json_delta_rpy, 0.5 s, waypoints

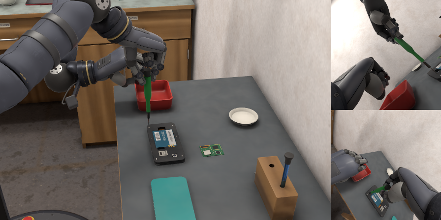R 411 -49 1024, 8 -3 -100, 82 58 5, 3, tips 16 34 124, 16 59 125, 6 45 63, -10 43 56, -22 42 50. L 405 64 962, 84 25 -49, -51 3 -86, 0, tips 21 -44 80, 18 -48 125, 6 -43 74, -10 -40 67, -22 -39 60. Base. Camera 509 -868 1489, -6 83 -56, 100 7 -1

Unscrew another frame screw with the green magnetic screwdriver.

{"right": {"position": {"x": -0.7, "y": -0.8, "z": 0.9}, "rotation": {"roll": -0.3, "pitch": -0.3, "yaw": -54.6}, "grip": 0.00, "thumb": {"thumb_x": 1.5, "thumb_y": 18.1, "thumb_z": -6.1}, "index": {"index_x": 3.9, "index_y": -18.1, "index_z": -7.7}, "middle": {"middle_x": 0.0, "middle_y": 0.1, "middle_z": 0.1}, "ring": {"ring_x": -0.3, "ring_y": -0.6, "ring_z": -0.2}, "little": {"little_x": 0.4, "little_y": 0.0, "little_z": 0.0}}, "left": {"position": {"x": -0.3, "y": 0.1, "z": 0.0}, "thumb": {"thumb_x": 0.1, "thumb_y": 0.3, "thumb_z": -0.5}, "index": {"index_x": -0.4, "index_y": 0.3, "index_z": -0.3}, "middle": {"middle_x": 0.0, "middle_y": 0.2, "middle_z": 0.5}, "ring": {"ring_x": 0.0, "ring_y": 0.0, "ring_z": -0.1}, "little": {"little_x": 0.3, "little_y": -0.2, "little_z": 0.1}}, "base": {"forward": 0.2, "left": 0.0, "turn_left": 0.0}}
